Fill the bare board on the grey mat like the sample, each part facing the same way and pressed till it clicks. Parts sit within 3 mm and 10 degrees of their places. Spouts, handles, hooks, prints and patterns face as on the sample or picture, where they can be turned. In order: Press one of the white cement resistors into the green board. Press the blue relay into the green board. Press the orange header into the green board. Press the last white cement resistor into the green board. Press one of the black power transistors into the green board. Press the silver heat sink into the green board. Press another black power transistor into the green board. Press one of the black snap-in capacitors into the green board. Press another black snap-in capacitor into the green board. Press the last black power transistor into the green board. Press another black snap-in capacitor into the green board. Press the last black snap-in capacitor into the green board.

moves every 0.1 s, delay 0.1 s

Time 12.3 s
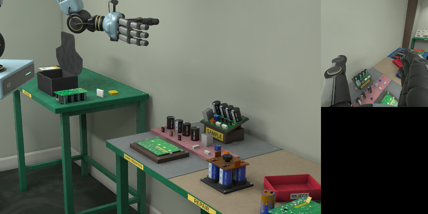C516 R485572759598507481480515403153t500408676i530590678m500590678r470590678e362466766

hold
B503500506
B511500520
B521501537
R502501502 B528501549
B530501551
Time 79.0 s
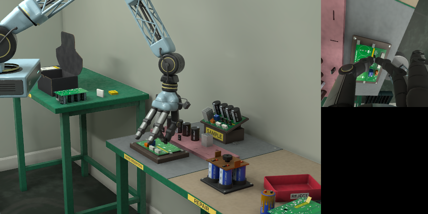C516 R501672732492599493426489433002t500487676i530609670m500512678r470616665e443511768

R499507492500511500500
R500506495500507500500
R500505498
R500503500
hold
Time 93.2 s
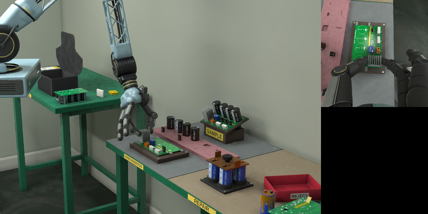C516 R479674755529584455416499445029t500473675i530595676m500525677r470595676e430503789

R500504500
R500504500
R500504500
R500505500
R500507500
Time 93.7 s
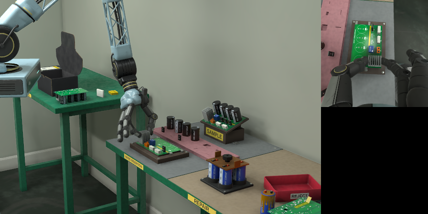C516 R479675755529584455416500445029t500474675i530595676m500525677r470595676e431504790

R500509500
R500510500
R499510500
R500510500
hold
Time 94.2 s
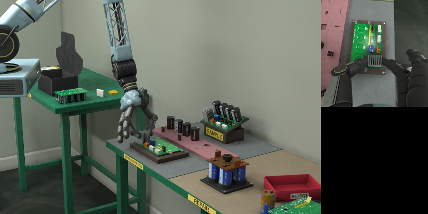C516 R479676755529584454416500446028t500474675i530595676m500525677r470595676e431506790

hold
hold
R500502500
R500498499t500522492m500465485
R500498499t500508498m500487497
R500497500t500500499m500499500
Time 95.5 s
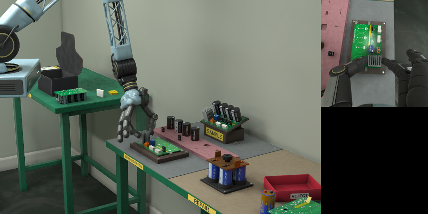C516 R479675755529584455416499445038t500468675i530595676m500530677r470595676e431505790

Ri500514493m500501500r500515491
Rt500499501i500520489m500501501r500519489
R500499499t500498501i500519488m500501501r500519488
R500498499i500515489m500501501r500516489
R500496500i500511492r500511491
R500491500501500499500i500507494r500507494
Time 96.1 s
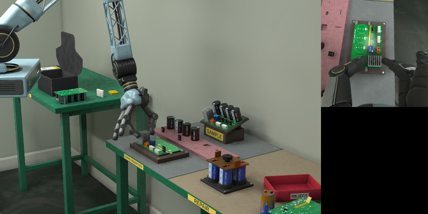C516 R479675755529584455416499445041t500467676i530617663m500531678r470617663e430504789

R500486500503501497500
R504480501508501495500i500502498r500505496
R509476503512501495500t500502500m500498500r500504496
R515479505517501496500t500505500m500494500
R518485506520501497500t500509500m500491500e491481464
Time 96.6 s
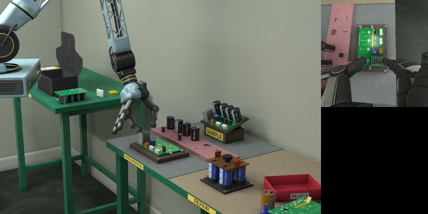C516 R482665757534587465416512447040t500467676i530624657m500530678r470623658e423493780

R523491507522501500500t500511500m500489500e497488465
R528494510524500504500t500503499m500495498
R532496512523499506500t500501500m500499500e509503483
R528498510516498507500t500502500m500498500e509510511
R521500510509497507500t500504501m500497501e509514524
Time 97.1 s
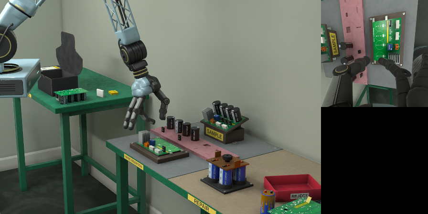C516 R495662762530595500414527456023t500475676i530624657m500521678r470624657e425492772

R517501508505497507500t500504500e509514520
R517501505504498507500t500509497i500498502m500486495r500498502e511514511
R516502505504498507500t500501500i500501500m500499500r500501500e512513504
R519505510502496509500t500500501e516519508
R527510514497494513500t500498501e522533523
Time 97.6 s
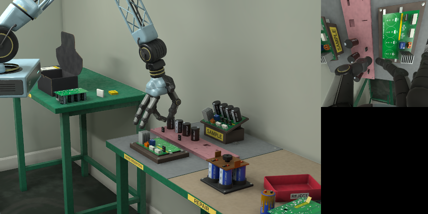C516 R504663766517598510413519455009t500481675i530625657m500513677r470625657e431500779

R531517516492493515500e526544534
R526523514490494513500
R517524510491496508500
R508522505494498504500
R503518502497499502500
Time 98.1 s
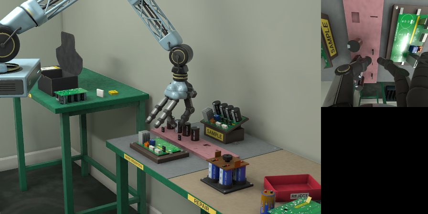C516 R515673772495600498416494446014t500480676i530623658m500517678r470625656e441521795

R501512500
R500505500
R500501500
hold
hold
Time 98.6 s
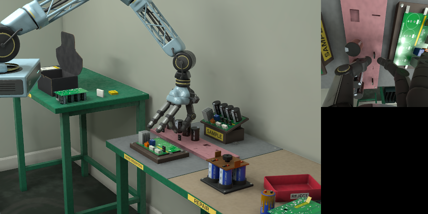C516 R516677772494600496417493445014t500480676i530623658m500517678r470625656e443524796

hold
hold
R500503499m500499500
R500506499t500501500
R499509499501501500500
R499509499
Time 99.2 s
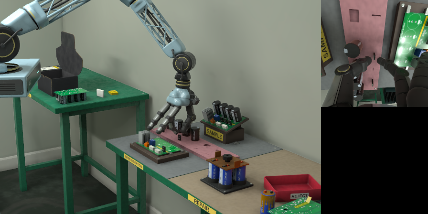C516 R516679772494600497416493446013t500480676i530623658m500517678r470625656e444525795

R500508498
R500507499
R500506500m500501500
R500504500
R500502500
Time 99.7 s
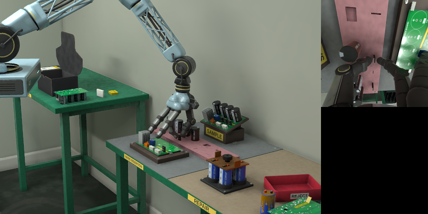C516 R516682772494600497416493446013t500481676i530623658m500517678r470625656e445527795

R500501500
Rt500503500m500496500
Rt500504500m500495500
Rt500504500m500495500
Rt500504500m500495500
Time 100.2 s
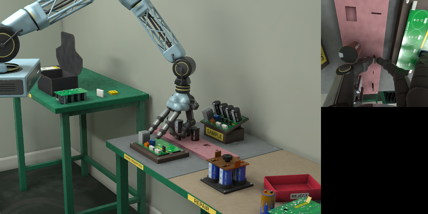C516 R516683772494600497416493446006t500484676i530623658m500513678r470625656e445528795

Rt500504500m500495500
Rt500504500m500495500
Rt500501499i500501499m500496498r500498501
Rt500502499i500498502m500495497r500495505
Rt500504498i500496504m500493497r500493506
Ri500495504r500492506
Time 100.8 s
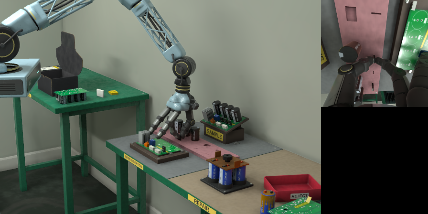C516 R516683772494600497416493446002t500485676i530622660m500511678r470622659e445528795

Ri500495504r500492506
Ri500496503r500493505
Ri500496503r500493505
R500499500
R500496500i500497502
